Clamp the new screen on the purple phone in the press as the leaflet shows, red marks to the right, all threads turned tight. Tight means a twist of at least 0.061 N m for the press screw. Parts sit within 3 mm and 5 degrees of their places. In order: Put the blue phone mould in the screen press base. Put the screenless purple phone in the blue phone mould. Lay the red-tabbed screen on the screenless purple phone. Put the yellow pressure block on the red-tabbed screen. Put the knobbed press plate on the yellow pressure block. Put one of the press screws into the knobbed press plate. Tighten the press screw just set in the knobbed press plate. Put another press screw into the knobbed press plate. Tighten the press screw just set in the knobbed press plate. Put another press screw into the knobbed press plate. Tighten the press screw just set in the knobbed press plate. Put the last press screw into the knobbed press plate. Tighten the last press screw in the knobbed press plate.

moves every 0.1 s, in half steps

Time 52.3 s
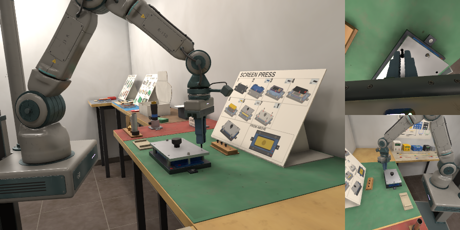C509 R518553450499600499451499413007e448441457

hold
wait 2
R500504500
R500508500502500499500
R500512500
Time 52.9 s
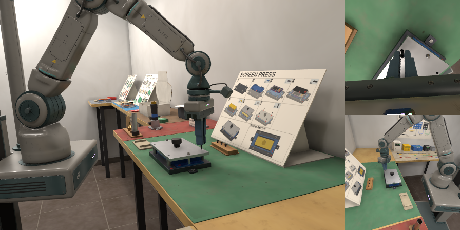C509 R518553450499600499450499413007e448441457

R500512500
R500510500
R500510500
R500510500
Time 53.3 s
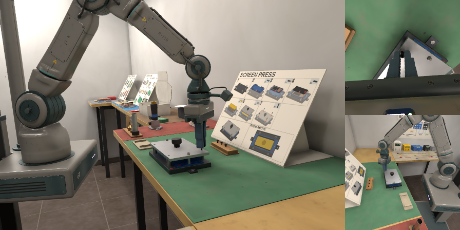C509 R518556450500600500450500413007e449442457

R500510500
hold
R500504500
hold
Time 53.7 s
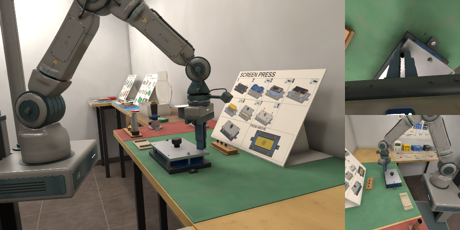C509 R518557450500600500450500413007e450443457

hold
R500504500500534500500
R500504500500570500500
R500504500500596500500
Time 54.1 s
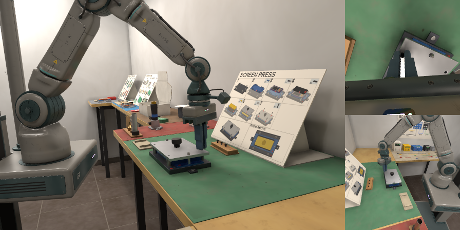C509 R518557450500600500436500423007e450443459

R500504500500610500500
R500504500501616502500e507504539
R500504500501618502500
R500504500500618500500
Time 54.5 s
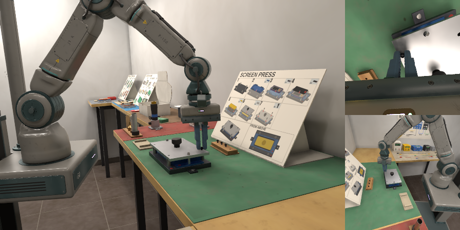C509 R518557451500600500400500494007e451443466

R499504498500616500500
R499504498501618502500
R499504498501618502500
R497504500500618503500e508512543
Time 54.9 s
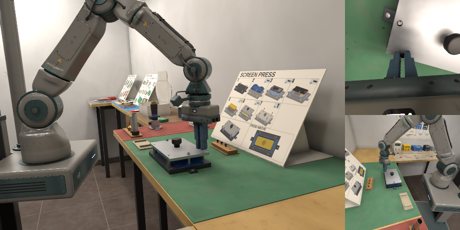C509 R518557450500600500432500573007e452444473

R497504500500618503500
R497504500501618502500
R498504501500618500500
R498506501501616502500e511518546
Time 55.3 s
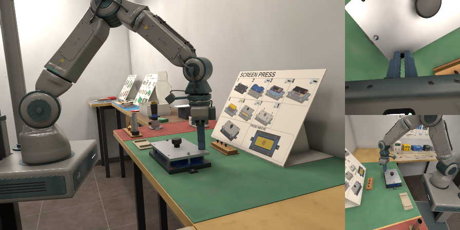C509 R518557450500600500513500599007e453446481

R498506501501616502500
R498506501501618502500
R498506501501618502500
R498506501501618502500
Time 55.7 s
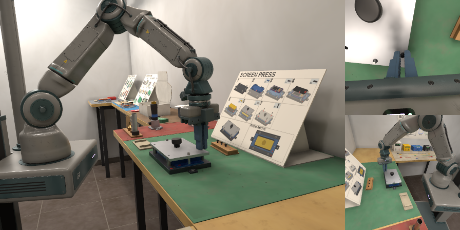C509 R518557450500600500590500544007e455450490

R498506501501618502500e512530548
R498506501500618500500
R498506501498618501500
R500506500501616502500
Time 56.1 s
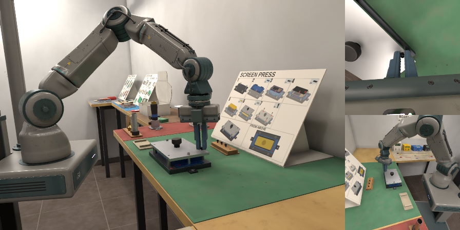C509 R518557450500600499591499459007e457456499

R500506500501614502500e514540541
R500506500500604500500
R500506500498584501500
R500506500500548500500
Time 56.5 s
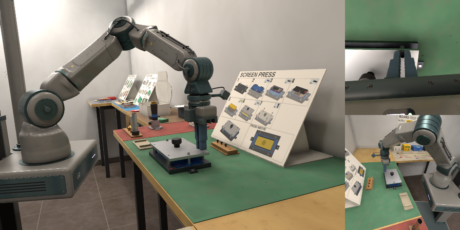C509 R518557450500600500538500408007e459463506

R500506500500518500500
hold
hold
R500500500
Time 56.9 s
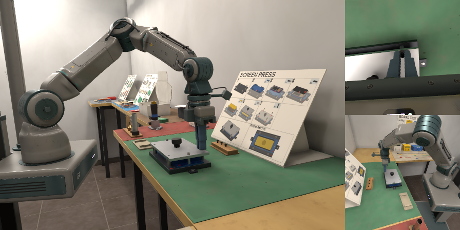C509 R518557450500600500531500405007e459464507

hold
hold
hold
R500502500500466500510
R500506500500430500506
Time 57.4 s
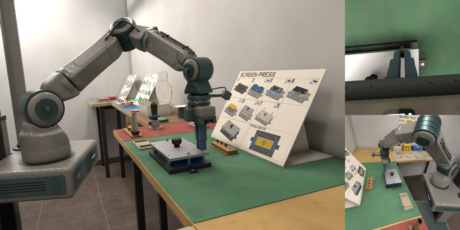C509 R518557450500600499540499408017e459463506

R500504500500406500500
R500500500500392500500
R500498500500384500500e491470465
R500498500500384500500
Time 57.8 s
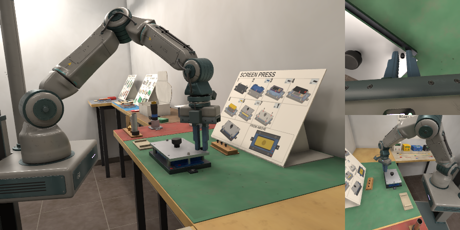C509 R518558450500600500588500453013e457456498

R500500500500384500500
R500500500499384498500
R500498500499384498500
R500498500500384500500e491482462
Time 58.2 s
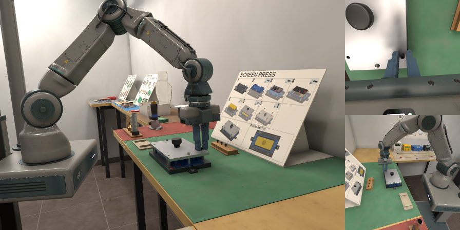C509 R518558450500600499592500538013e455450489

R500500500500384500500
R500500500500384500500
R499498498500384500500
R500498497500384500500
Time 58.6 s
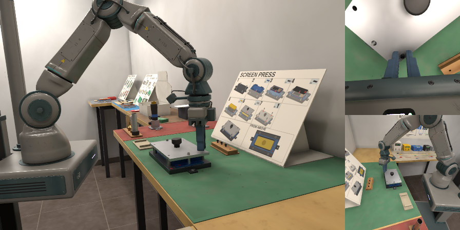C509 R518558450500600500529500596013e453447480

R500498500499384498500
R500500500499384498500
R498500501498386501500e496492471
R500500500498386501500
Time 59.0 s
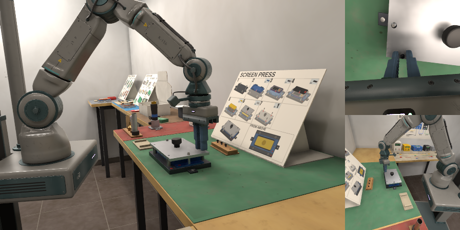C509 R518557450500600500445500584013e452444472

R501500502500384500500
R500498500500384500500
R500498500500384500500e494496471
R500500500500384500500
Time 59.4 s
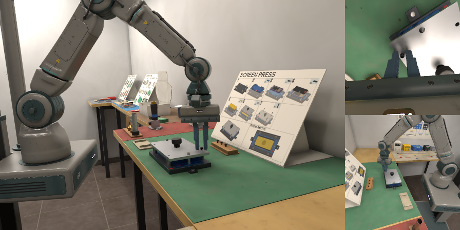C509 R518557450500600499400500500013e451443465

R500500500500384500500
R499500498500386500500
R500500500500400500500
R500500500500418500500
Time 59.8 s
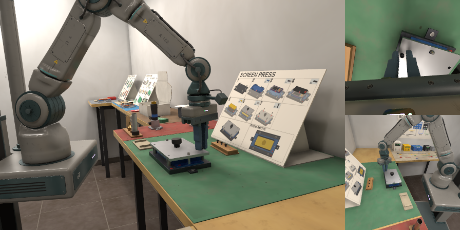C509 R518557450500600499432499426013e450443458

R500500500502452499500
R500500500502484499500
hold
hold
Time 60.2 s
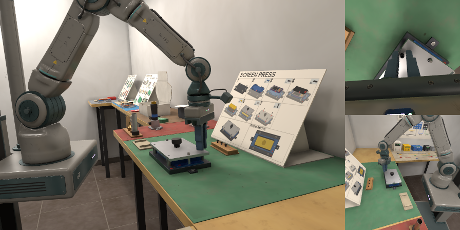C509 R518557450500600500450500414013e450443456

R500500500500534500487e503498519
R500500500500570500500
R497500500500596500500
R498500501501610502500
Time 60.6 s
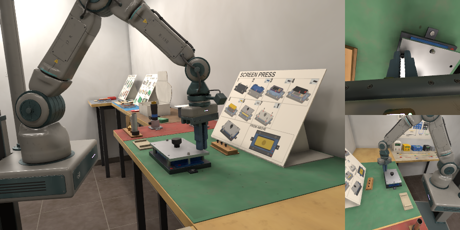C509 R518557450500600500417500444007e450442461

R498500501501616502500
R498500501500616500500
R500500500500616500500
R500500500501616502500e506506537
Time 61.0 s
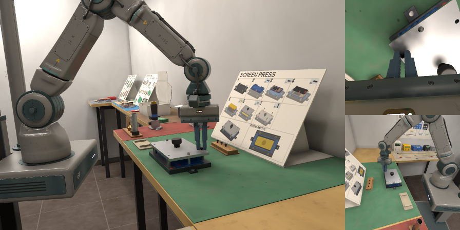C509 R518557450500600500404500528007e451443467

R500500500501616502500
R500500500500616500500
R500500500500616500500
R500500500500616500500e506512540
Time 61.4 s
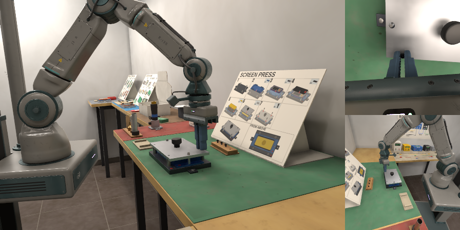C509 R518557450500600500460500592007e452445475

R500500500500616500500
R500500500501616502500
R500500500501614502500
R500500500500614500500e508516543
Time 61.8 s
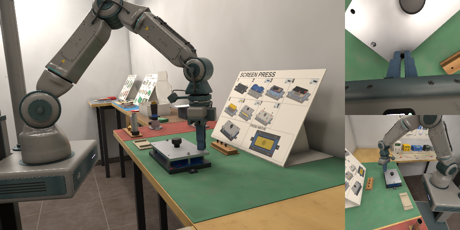C509 R518557450499600500535500594007e454448483

R500502500500616500500
R500502500500616500500
R500502500500616500500
R500502500500616500500e509528545
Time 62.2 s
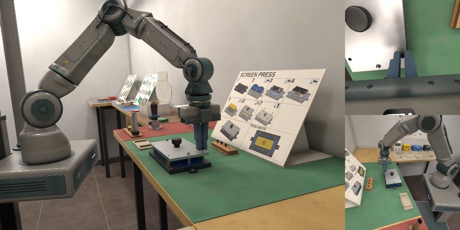C509 R518557450500600500597500523007e456452492

R500502500500616500500
R499502498500616500500
R499502498500616500500e511534541
R499502498500612500500
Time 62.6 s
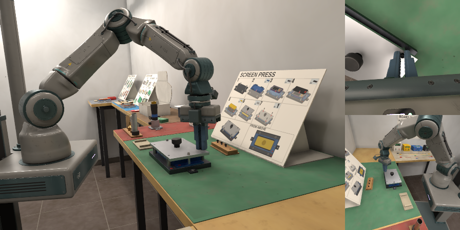C509 R518557450500600500580500439007e458458501

R499502498500600500500
R499502498500584500500
R499502498500548500500
R500502500500516500500
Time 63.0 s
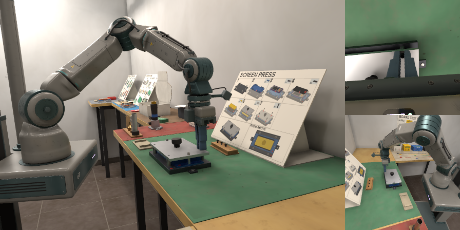C509 R518557450500600500533499406007e459463506

Re505508506
hold
hold
R499502498498466501510
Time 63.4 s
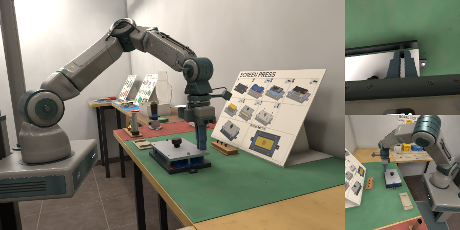C509 R518557450501600500531500405007e460464507

R499502498498428501506
R499502498500404500500
R500498500500392500500
R500498500500386500500e489470462
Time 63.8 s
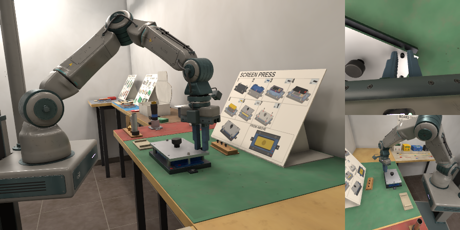C509 R518558450500600499583500444017e458458501

R501500502500384500500
R500500500500384500500
R500498500500384500500
R500498500500384500500
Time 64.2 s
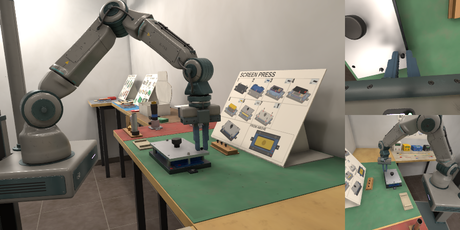C509 R518558450500600500596500528013e456452491

R500498500500384500500e493480464
R500498500500384500500
R500500500499384498500
R500500500500384500500
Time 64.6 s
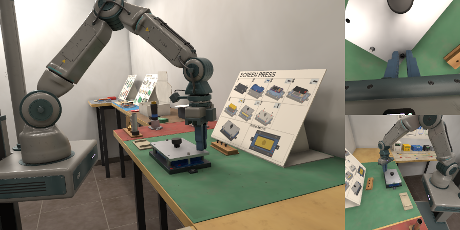C509 R518557451500600500549500587013e454447483

R500500500500384500500
R500500500500384500500
R499498498499384498500e495490470
R500498500499386498500
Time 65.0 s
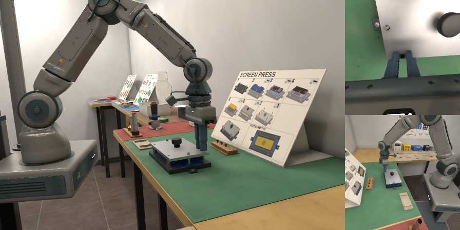C509 R518557450500600500454500589013e452445475

R498500501500386500500
R499500498500384500500
R502500499500384500500
R500500500500384500500
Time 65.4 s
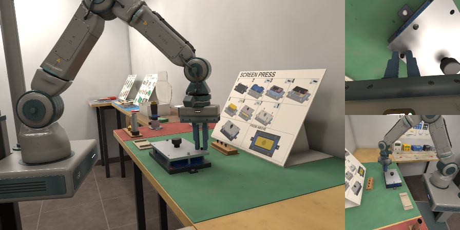C509 R518557450500600500403500522013e451443467

R500500500500384500500
R500498500499384498500e495498476
R500498500499388498500
R498500501500400500500
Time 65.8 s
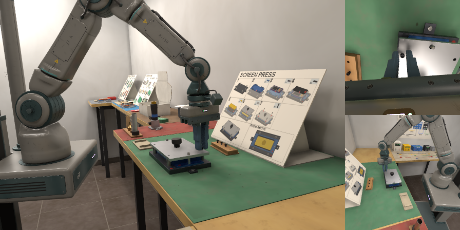C509 R518557451500600499420500440013e450443460

R499500498500418500500
R500500500500452500500
R500500500500484500500
R500500500500498500500
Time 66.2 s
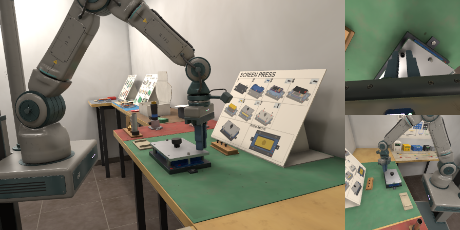C509 R518557451500600500449500414013e450443457

hold
R500500500500506500487
R500500500500534500500
R500500500500568500500
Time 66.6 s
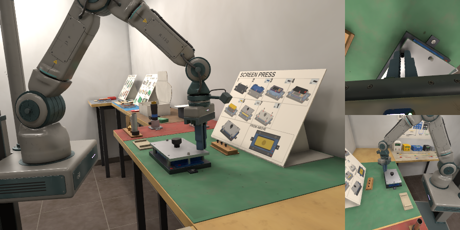C509 R518557450500600500441500419007e450443458

R500500500500594500500
R500500500500608500500
R500500500500614500500e506502537
R500502500500616500500
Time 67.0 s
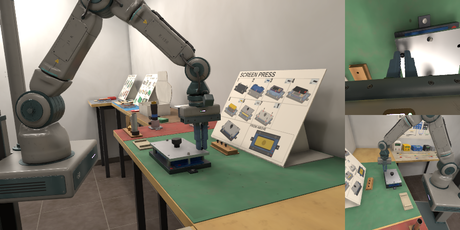C509 R518557451500600499404500473007e451443464

R499502498500616500500
R499502498500616500500
R499502498501616502500e506508537
R499502498501616502500
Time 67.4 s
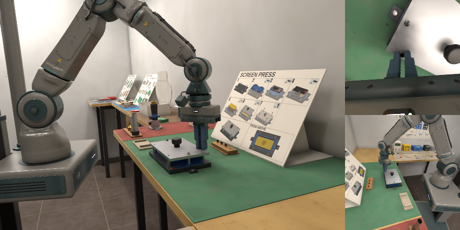C509 R518557451500600500418500557007e452444471

R497502500500616500500
R497502500500616500500
R497502500501616502500
R497502500501616502500e510516542
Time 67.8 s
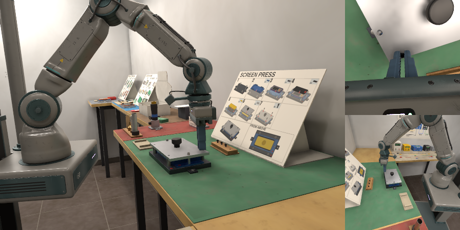C509 R518557450500600500503500600007e453446479

R497502500501616502500
R497502500501616502500
R497502500501616502500
R497502500501616502500e509524545
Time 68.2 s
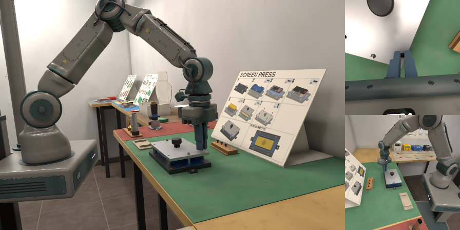C509 R518557450500600500579500562007e455449487

R498502501501614502500
R498502501500614503500
R498502501500616500500
R498502501500616500500e511532543
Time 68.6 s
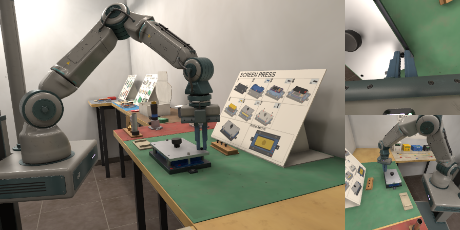C509 R518557450500600500598500479007e457455497

R500504500501616502500
R500504500501614502500
R500504500500602500500
R500504500500582500500e509530532
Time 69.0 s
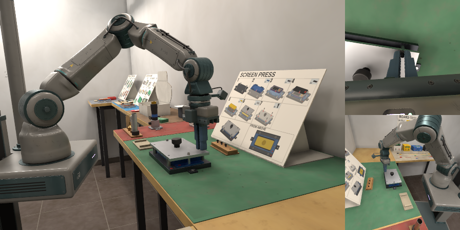C509 R518557450500600500550500414007e459462505

R500502500500548500500
hold
hold
hold
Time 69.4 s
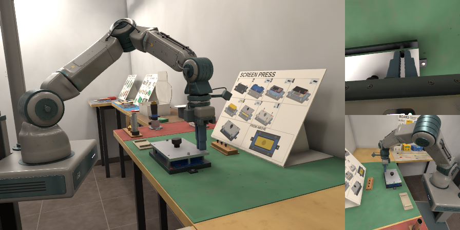C509 R518557450500600500531500405007e460464507

R500502500498466501510
R500502500498430501506
R500502500500404500500
R499500498502390499500
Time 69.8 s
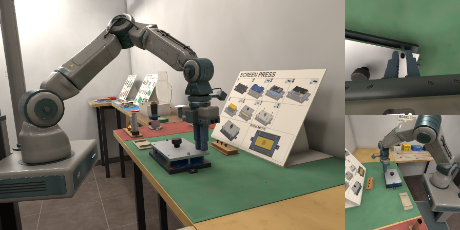C509 R518558451500600499569500428013e459460503

R500498500500386500500e490468461
R500498500500384500500
R500500500500384500500
R499498498500384500500e490476461
